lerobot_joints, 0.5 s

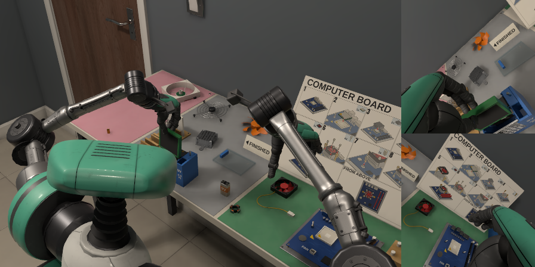R joints 141 43 -86 106 -89 93 -117, 501 -103 279, -1 0 -100, 100 0 -1, 96, tips 15 -12 123, 21 106 124, 4 106 125, -13 107 122, -28 104 102. L joints 104 75 -61 122 71 -94 44, 501 308 176, 1 12 -99, -99 -10 -2, 7, tips 15 -35 124, 24 -57 125, 7 -57 125, -10 -42 56, -22 -42 51. Torso joints 151. Base. Camera -165 -515 901, 57 59 -58, 70 -71 -3
{"right_j1.pos": 140.6, "right_j2.pos": 42.6, "right_j3.pos": -86.5, "right_j4.pos": 105.8, "right_j5.pos": -89.4, "right_j6.pos": 93.3, "right_j7.pos": -116.9, "right_grip.pos": 100, "right_thumb_x.pos": 15.0, "right_thumb_y.pos": -12.0, "right_thumb_z.pos": 123.1, "right_index_x.pos": 21.1, "right_index_y.pos": 105.6, "right_index_z.pos": 124.2, "right_middle_x.pos": 3.9, "right_middle_y.pos": 106.3, "right_middle_z.pos": 125.3, "right_ring_x.pos": -12.5, "right_ring_y.pos": 106.7, "right_ring_z.pos": 121.6, "right_little_x.pos": -28.1, "right_little_y.pos": 104.4, "right_little_z.pos": 102.2, "left_j1.pos": 103.6, "left_j2.pos": 75.2, "left_j3.pos": -60.7, "left_j4.pos": 121.7, "left_j5.pos": 71.3, "left_j6.pos": -93.9, "left_j7.pos": 44.5, "left_grip.pos": 7, "left_thumb_x.pos": 15.1, "left_thumb_y.pos": -35.3, "left_thumb_z.pos": 124.0, "left_index_x.pos": 24.0, "left_index_y.pos": -57.0, "left_index_z.pos": 125.4, "left_middle_x.pos": 6.9, "left_middle_y.pos": -57.3, "left_middle_z.pos": 125.1, "left_ring_x.pos": -9.9, "left_ring_y.pos": -42.4, "left_ring_z.pos": 56.2, "left_little_x.pos": -21.7, "left_little_y.pos": -41.6, "left_little_z.pos": 50.6, "t1.pos": 151.0, "forward.pos": 0.0, "left.pos": 0.0, "turn_left.pos": 0.0}

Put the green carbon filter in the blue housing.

{"right_j1.pos": 140.7, "right_j2.pos": 42.5, "right_j3.pos": -86.5, "right_j4.pos": 105.8, "right_j5.pos": -89.4, "right_j6.pos": 93.3, "right_j7.pos": -116.9, "right_grip.pos": 100, "right_thumb_x.pos": 14.9, "right_thumb_y.pos": -12.0, "right_thumb_z.pos": 123.1, "right_index_x.pos": 21.1, "right_index_y.pos": 105.6, "right_index_z.pos": 124.2, "right_middle_x.pos": 3.9, "right_middle_y.pos": 106.3, "right_middle_z.pos": 125.3, "right_ring_x.pos": -12.6, "right_ring_y.pos": 106.7, "right_ring_z.pos": 121.6, "right_little_x.pos": -28.2, "right_little_y.pos": 104.3, "right_little_z.pos": 102.2, "left_j1.pos": 102.5, "left_j2.pos": 75.9, "left_j3.pos": -60.9, "left_j4.pos": 122.2, "left_j5.pos": 71.3, "left_j6.pos": -92.2, "left_j7.pos": 45.3, "left_grip.pos": 0, "left_thumb_x.pos": 16.8, "left_thumb_y.pos": -52.1, "left_thumb_z.pos": 117.4, "left_index_x.pos": 21.6, "left_index_y.pos": -48.1, "left_index_z.pos": 122.3, "left_middle_x.pos": 6.1, "left_middle_y.pos": -49.9, "left_middle_z.pos": 121.3, "left_ring_x.pos": -10.0, "left_ring_y.pos": -42.7, "left_ring_z.pos": 56.0, "left_little_x.pos": -21.3, "left_little_y.pos": -41.6, "left_little_z.pos": 50.6, "t1.pos": 151.0, "forward.pos": -0.1, "left.pos": 0.0, "turn_left.pos": 0.0}
